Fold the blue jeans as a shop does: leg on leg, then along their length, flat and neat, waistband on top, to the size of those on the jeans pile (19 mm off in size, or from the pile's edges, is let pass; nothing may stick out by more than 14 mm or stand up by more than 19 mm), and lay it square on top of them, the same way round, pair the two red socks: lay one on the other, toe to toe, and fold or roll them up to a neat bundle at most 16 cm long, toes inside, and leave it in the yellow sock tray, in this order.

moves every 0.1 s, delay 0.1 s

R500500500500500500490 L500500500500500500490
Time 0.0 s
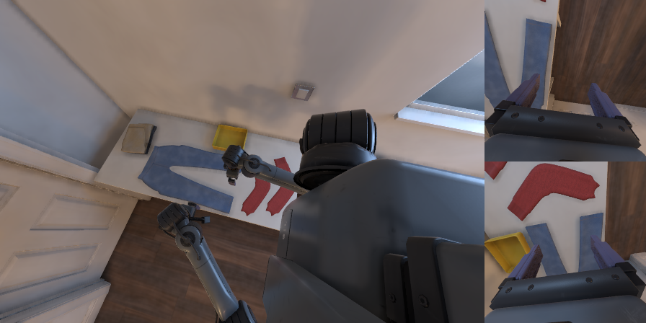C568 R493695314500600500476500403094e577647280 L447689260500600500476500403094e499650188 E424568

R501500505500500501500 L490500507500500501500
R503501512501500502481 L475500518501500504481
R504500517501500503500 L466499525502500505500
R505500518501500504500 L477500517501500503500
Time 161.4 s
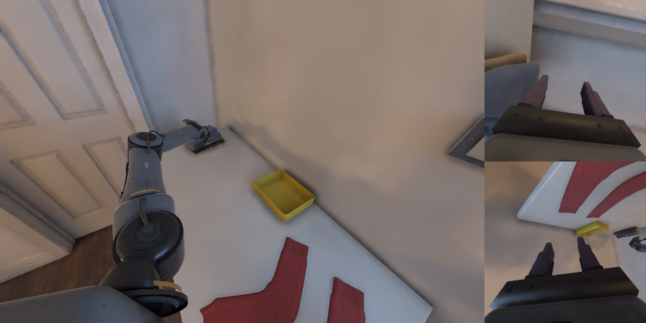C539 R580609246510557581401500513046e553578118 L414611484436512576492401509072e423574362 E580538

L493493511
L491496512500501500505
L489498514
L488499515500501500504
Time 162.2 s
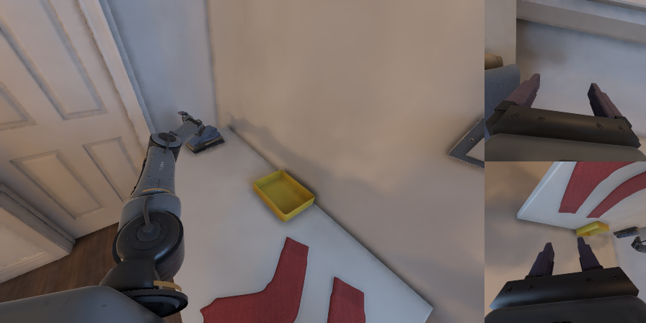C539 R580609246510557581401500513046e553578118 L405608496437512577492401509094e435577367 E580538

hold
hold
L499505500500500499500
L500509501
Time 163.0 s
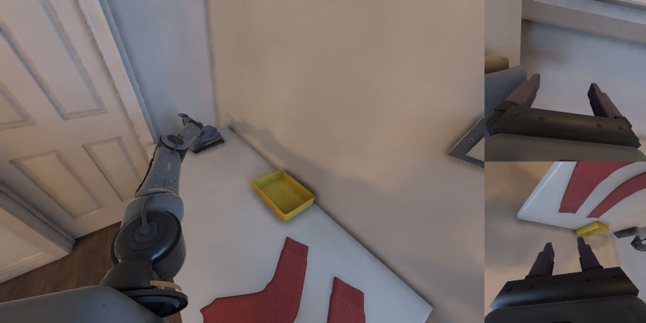C539 R580609246510557581401500513046e553578118 L405612497437512577492401509094e440580369 E580538

L500507500
L500507499
L500507499
L499507500e499505500
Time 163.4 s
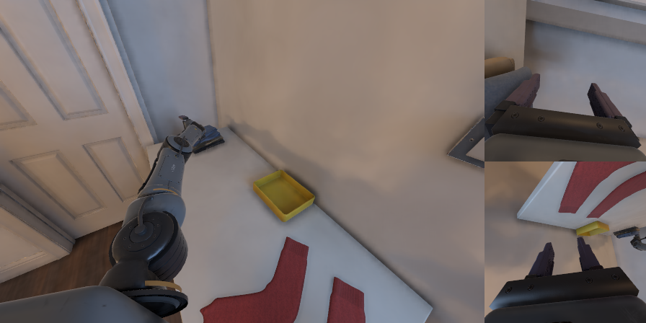C539 R580609246510557581401500513046e553578118 L405615497438512577491401509094e443582369 E580538

L499506500
L499506499
L500505499
L500506499
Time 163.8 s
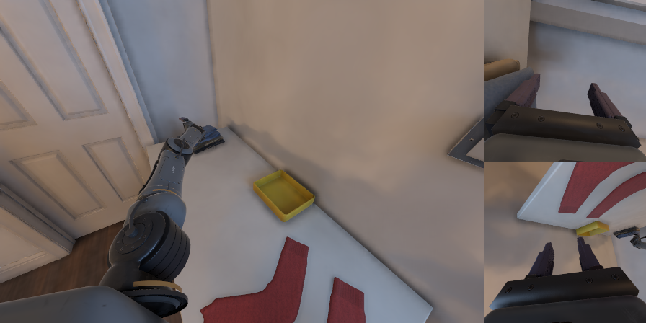C539 R580609246510557581401500513046e553578118 L405618497438513577491401509093e443584369 E580538

L499506500
L499504499e495503499
L499503499e493502498
L499503499
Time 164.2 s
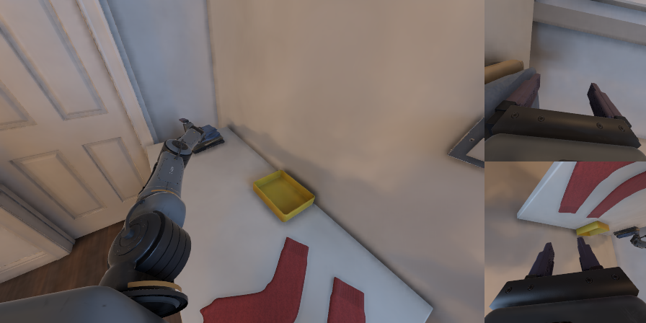C539 R580609246510557581401500513046e553578118 L405619497438513577491401509093e442585369 E580538

hold
hold
hold
L499496499e494497499
L499490499e489494498
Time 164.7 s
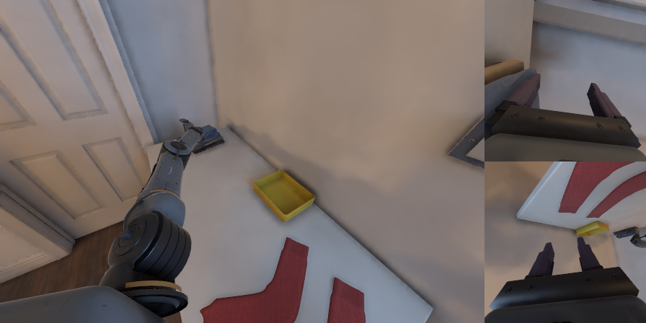C539 R580609246510557581401500513046e553578118 L405620497438513577491401509092e441586368 E580538

L499487499
L500486500
L501488501
L502490501
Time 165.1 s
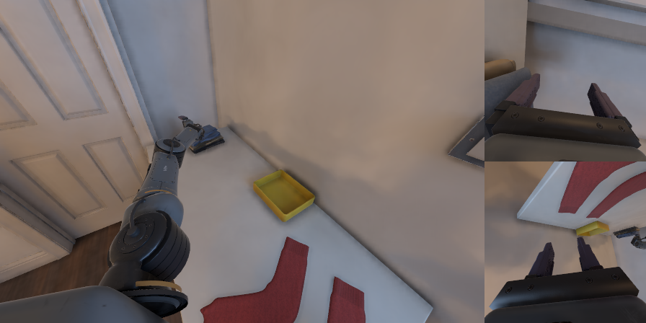C539 R580609246510557581401500513046e553578118 L404614497437513577491401509094e437583368 E580538

L503491502500501501500
L504492504
L506493505500502500500
L510494507
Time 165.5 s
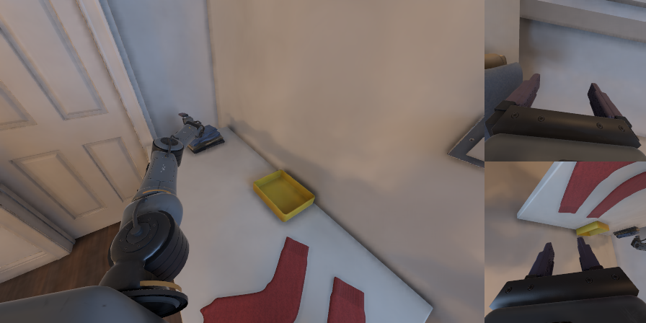C539 R580609246510557581401500513046e553578118 L406610498438512578492401510094e437582368 E580538

L511497508500501500500
L512497508500502500500
L509497507500502500500
L507500506500502500500
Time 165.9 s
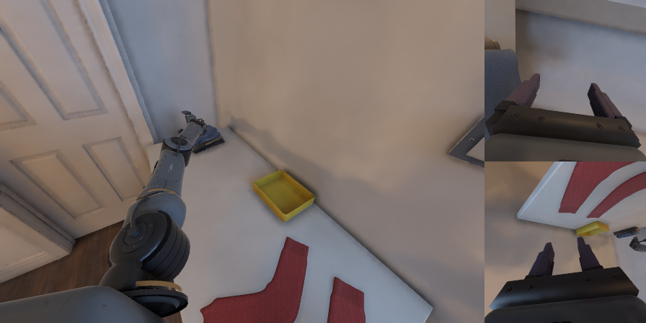C539 R580609246511557581401500513046e553578118 L410608501441513579492401510094e444582370 E580538

Re501500501 L508499506500502500500e503508499
L507499505500502500500e496511497
L507504504e497515496
L508508503500502500500e500519498
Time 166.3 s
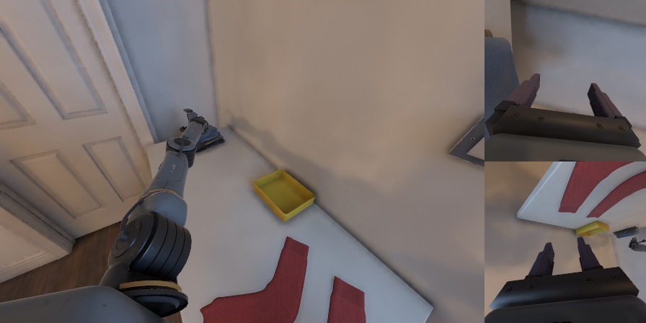C539 R580609246511557581401500513046e553578118 L413607503443513581492401510094e446584370 E580538

L507504502500502500500e501514498
L505501501e501507498
hold
hold
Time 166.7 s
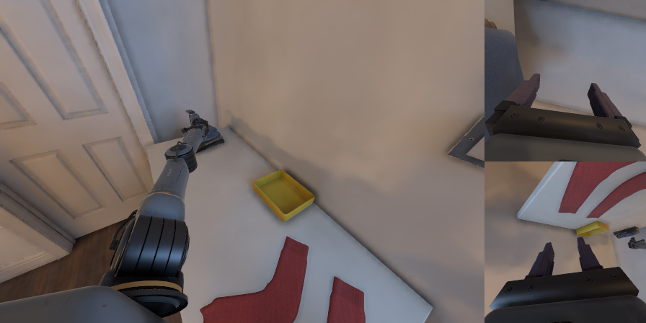C539 R580609246510557581401500513046e553578118 L415609504444513582492401511094e446590369 E580538

hold
hold
hold
L504503500500502500500
L506505499500503500500
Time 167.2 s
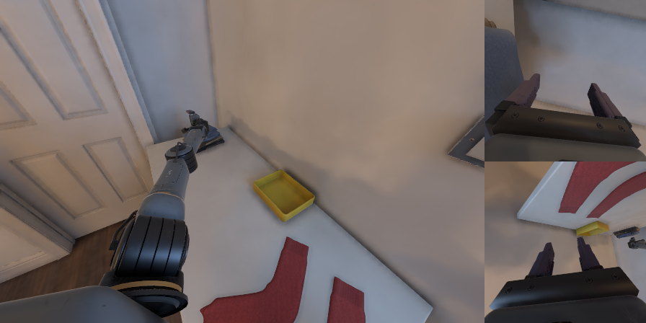C539 R580609246510557581401500513046e553578118 L416609504445513582493401510094e447590369 E580538

L505505497500503500500
L505503496501503500500
L503503497501503500500
L502504498500502500500
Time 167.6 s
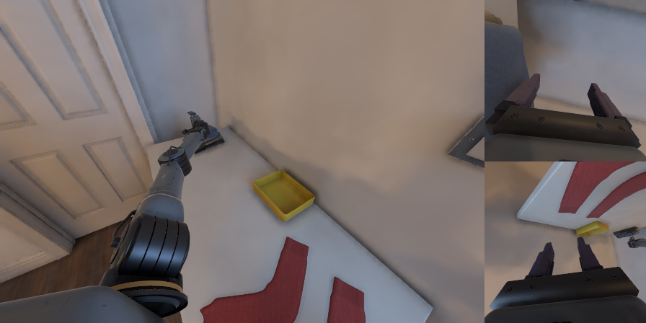C539 R580609246510557581401500513046e553578118 L418611503448513585493401510094e439594367 E580538

L502504499
L501505500500501500500
L500506500
L499507500
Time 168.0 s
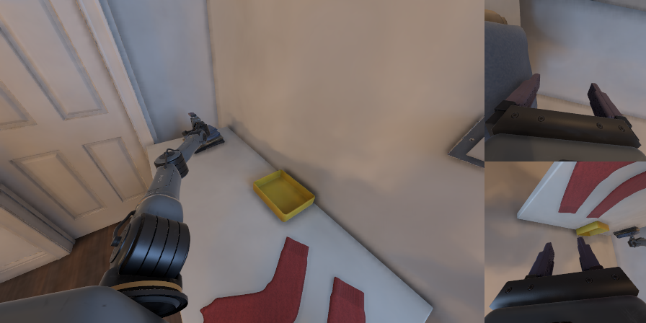C539 R580609246510557581401500513046e553578118 L419613503450513586493401510094e437595366 E580538

L500506500
L501505500
L500506500
L500505500
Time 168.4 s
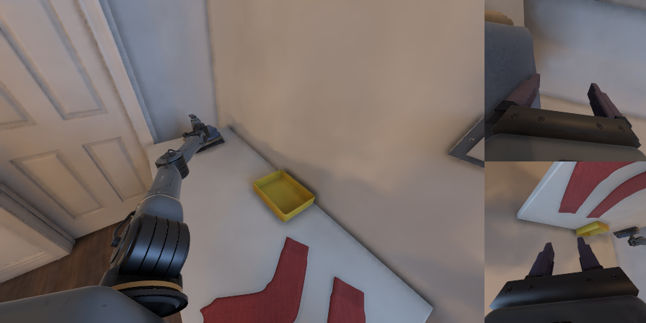C539 R580609246510557581401500513046e553578118 L419615503451512586493401510093e438596366 E580538

L500504500
L500503500
hold
hold
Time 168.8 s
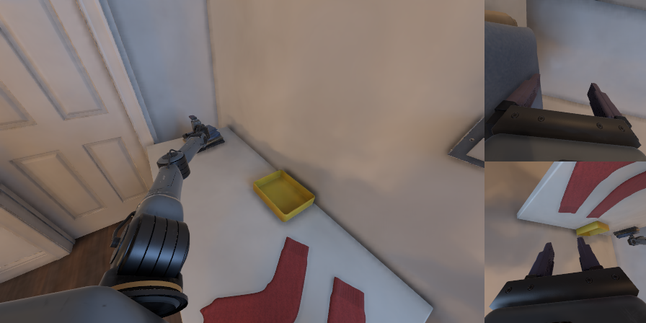C539 R580609246510557581401500513046e553578118 L419617503451512586493401510093e439596366 E580538

L500498499
L500493499
L500489500
L501486500
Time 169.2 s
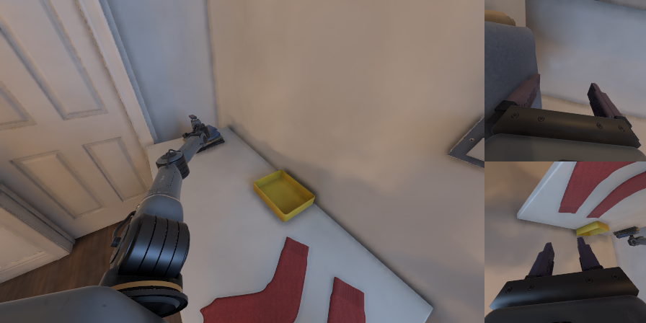C539 R580609246510557581401500513046e553578118 L419615503451513586493401511093e438596366 E580538

L501485500
L502487500
L506491500500502500500
L511495501500503500500
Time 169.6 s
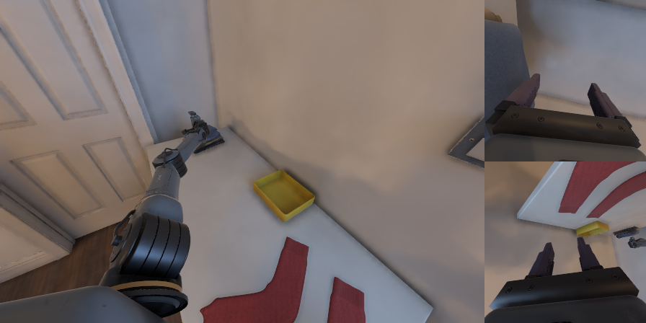C539 R580609246510557581401500513046e553578118 L419609503451513586493401511094e436594366 E580538

L516497502500503500500
L523496503500504500500
L527496504500504500500
L528497504500504500500
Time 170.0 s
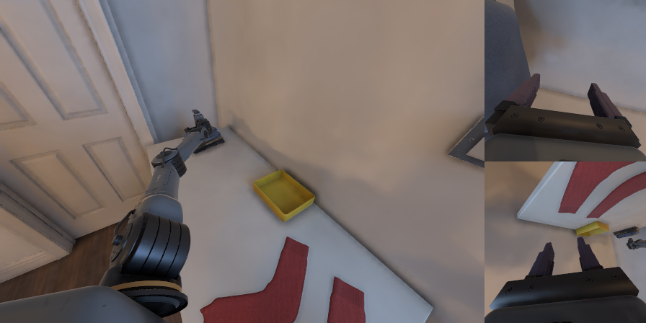C539 R580609246510557581401500513046e553578118 L427607503455513588494401511094e436594366 E580538

L527498504500504500500
L526499504500504500500
L524500505500504500500
L522501505500504500500
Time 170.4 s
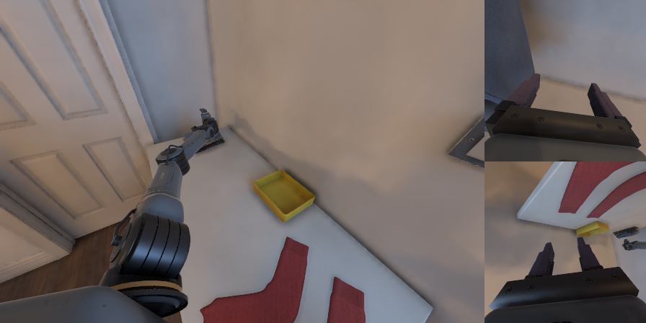C539 R580609246510557581401500513046e553578118 L439606505461513591494401511094e440592367 E580538

L522501505500504500500
L520502505500504500500
L517502504500503500500
L513501503500503500500e510484505
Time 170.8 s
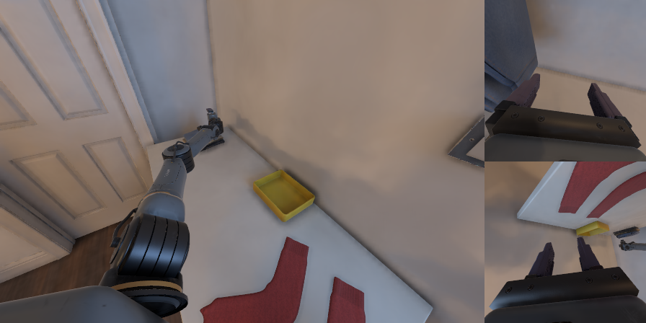C539 R580609246510557581401500513046e553578118 L448607508466512593495401511094e445589369 E580538

L511501503e514476505
L509502502e515483504
L505502501e508493500
hold
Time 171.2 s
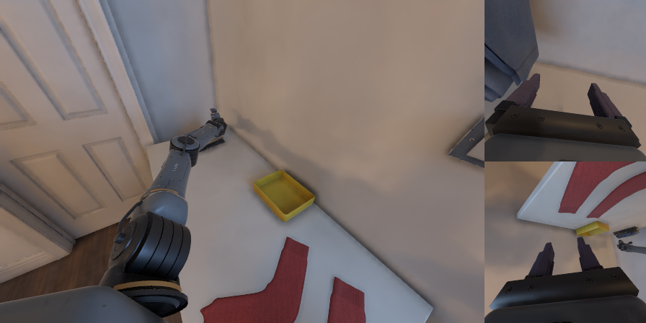C539 R580609246510557581401500513046e553578118 L454607509469512594496401511094e451582371 E580538

hold
L500500500500501500500
hold
hold
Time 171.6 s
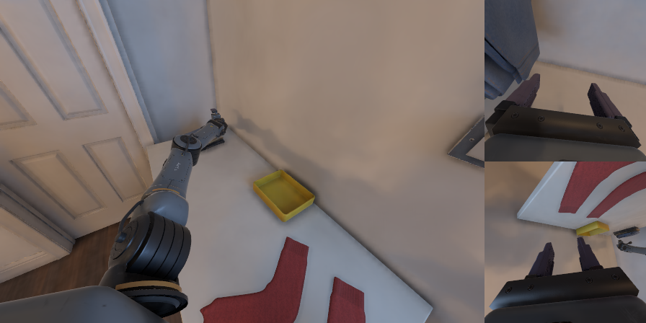C539 R580609246510557581401500513046e553578118 L454608509470512594496401511094e451582371 E580538

L500500501
L500502502
L500504502
L500506502
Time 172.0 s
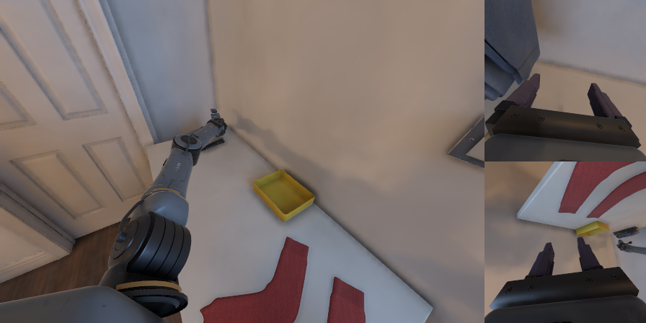C539 R580609246510557581401500513046e553578118 L454608509470512595496401511094e452581371 E580538

L501507501
L501506501
L500506501
L500506500
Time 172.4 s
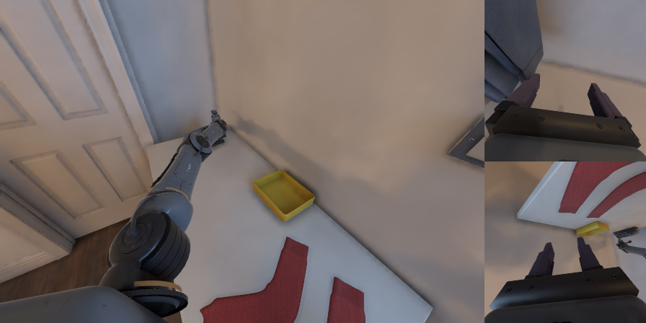C539 R580609246510557581401500513046e553578118 L454611510470512595496401511094e460581371 E580538

L500506500
L500505500
L500505500
L501505500
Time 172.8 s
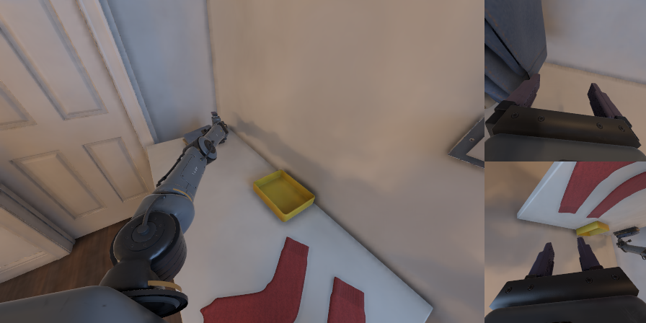C539 R580609246510557581401500513046e553578118 L454614510470512595496401511094e464584371 E580538

L500506500
L500505500
L500505500
L500505500
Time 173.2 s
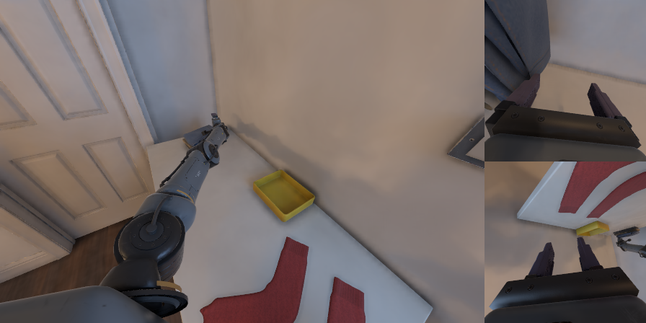C539 R580609246510557581401500513046e553578118 L454616510470512595496401511094e466588371 E580538

L500504500
hold
L500501500
hold
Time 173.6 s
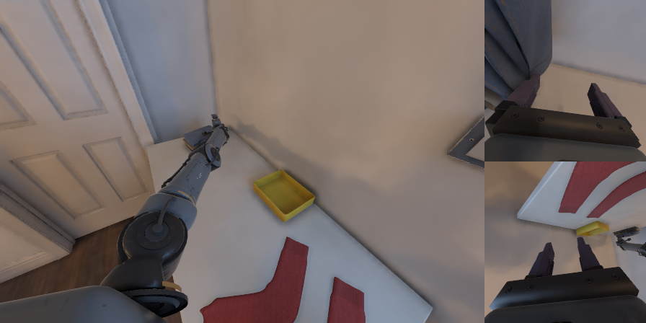C539 R580609246510557581401500513046e553578118 L454617510470512595496401511093e467591370 E580538

hold
hold
L501499499e494491503
L501501498e488484503
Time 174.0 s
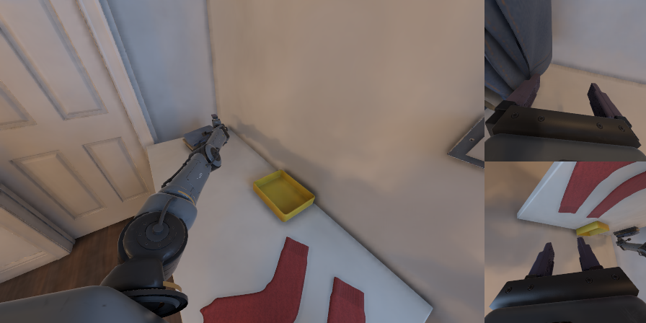C539 R580609246510557581401500513046e553578118 L454617510470512595496401511093e468591370 E580538

L499503498e489489502
L500502499500501500500e494495501
L500501499
hold
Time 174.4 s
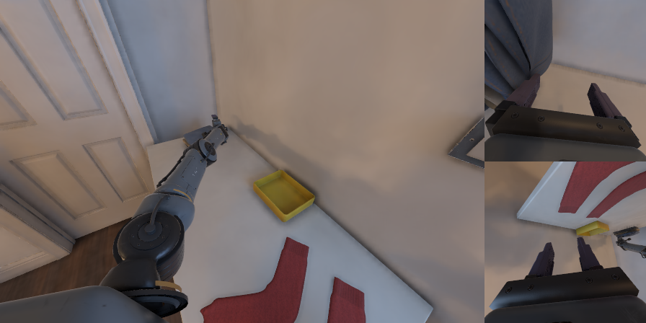C539 R580609246510557581401500513046e553578118 L454618509470512595496401511093e464586371 E580538

L500497500
L500493499
L500490499
L500486499
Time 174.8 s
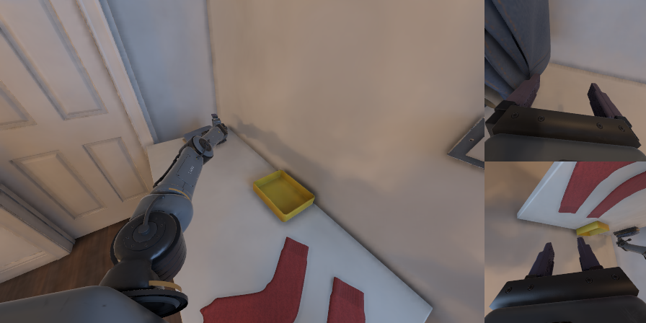C539 R580609246510557581401500513046e553578118 L454616509470512595496401512094e461583371 E580538

L500484498
L500484497500500500497
L500485495498500502500e476498498
L501486492495501503493
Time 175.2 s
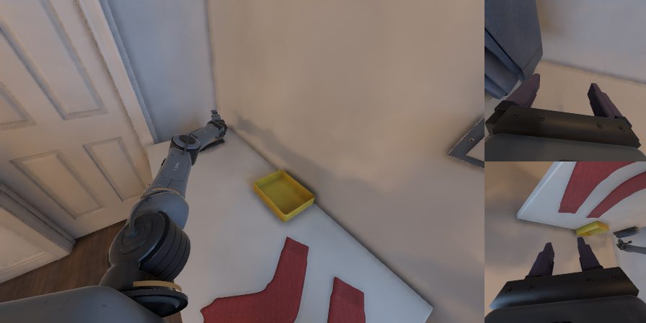C539 R580609246510557581401500513046e553578118 L454609508470513594496401512094e450581371 E580538

L502487488494501504500
L503487484494501504497e472499494
L504486481494501504500
L504487480494502504497
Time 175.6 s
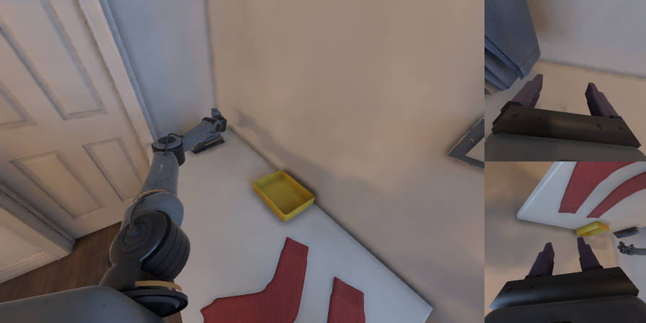C539 R580609246510557581401500513046e553578118 L455603501470520593502402522084e438581368 E580538

L505489479494502504500
L505490479494501504495
L506491480493501505500
L506492480492502506495
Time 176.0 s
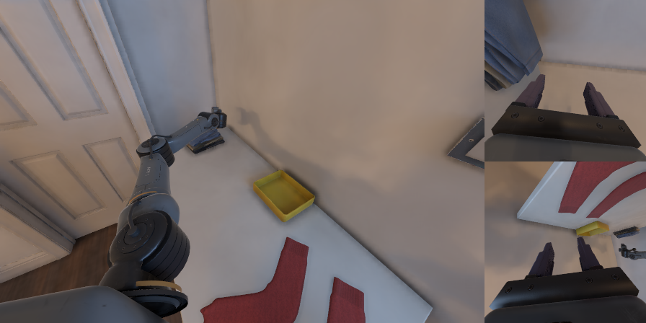C539 R580609246510557581401500513046e553578118 L457598492471527592509405531076e428581365 E580538

L506492479491502506500
L505493479491502506495
L506494479491503506500
L507494478491503506494
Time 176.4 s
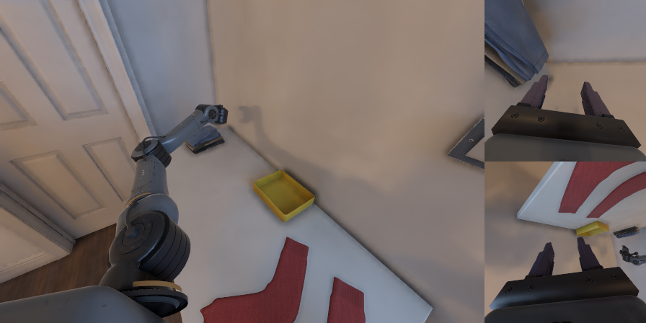C539 R580609246510557581401500513046e553578118 L460593482472536589519411542066e425582363 E580538

L508494477491502506500
L508495476491502506495
L508495475491503506500
L508496477491503506495
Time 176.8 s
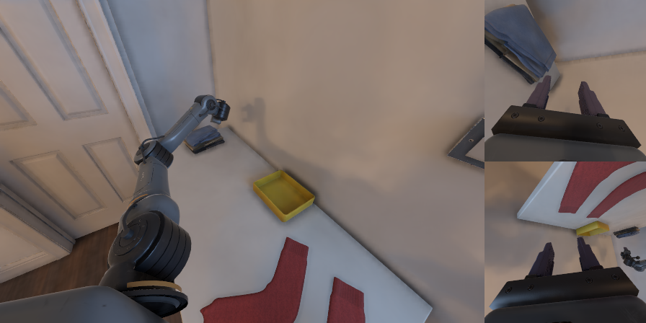C539 R580609246510557581401500513046e553578118 L463590472472545585529420552055e426584364 E580538

L506498485494502504500
L504500492497501502500e507502503
L503501495498500501500
L502500495498500501500
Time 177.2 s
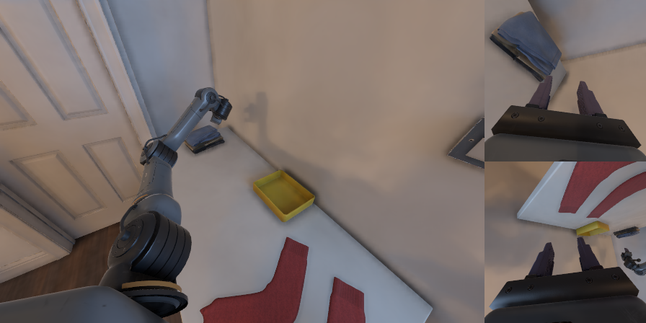C539 R580609246510557581401500513046e553578118 L465589465472549583535425556050e430584365 E580538

L500499496498501501500e499490500
L500500496498501501500e495481499
L501500495498500501500e497477499
L502501495498500501500e497476498
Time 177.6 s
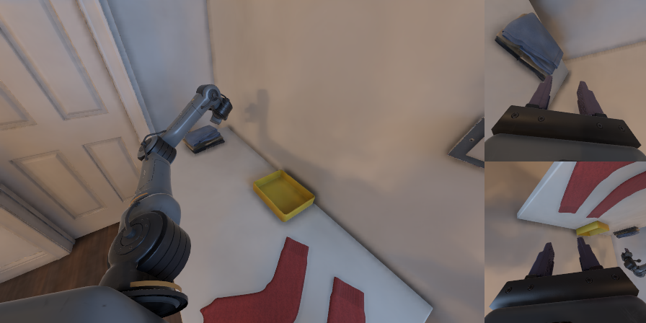C539 R580609246510557581401500513046e553578118 L465588463472551582537427558050e429580365 E580538

L500502496e493475495
L499500496498501501500e493472494
L502497495e498470496
L505497496499501501500e500478497
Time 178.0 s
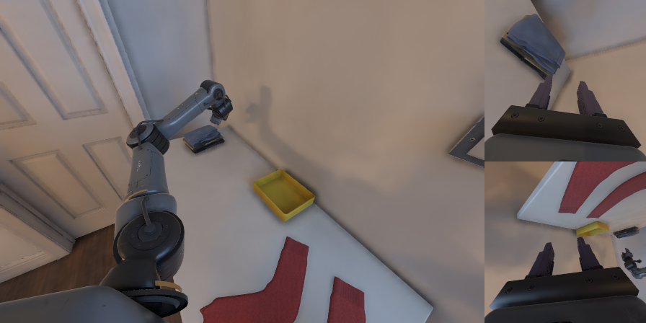C539 R580609246510557581401500513046e553578118 L465588461472552580538429559050e427568364 E580538

Le501489499
hold
hold
hold
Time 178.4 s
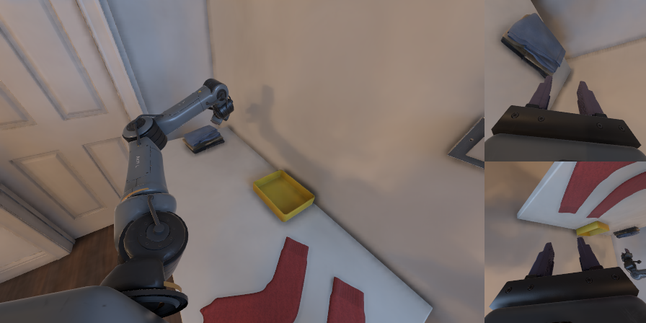C539 R580609246510557581401500513046e553578118 L467588461472553580539430560050e427562363 E580538

hold
L495503509504498498505
L490506518508496495510
L487508521509496494500
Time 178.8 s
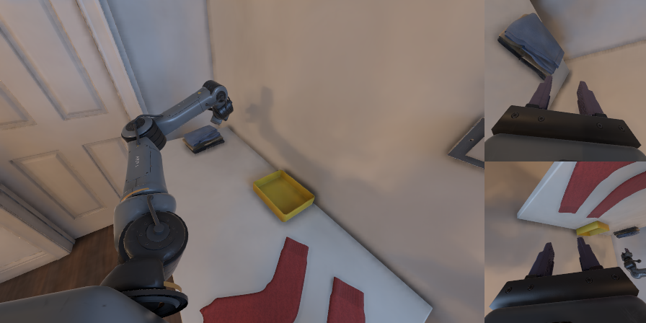C539 R580609246510557581401500513046e553578118 L465589464472550582536426557050e426562363 E580538

L488508520509497494516
L489508520509497494500
L489509520509497494505
L489509520510497494500
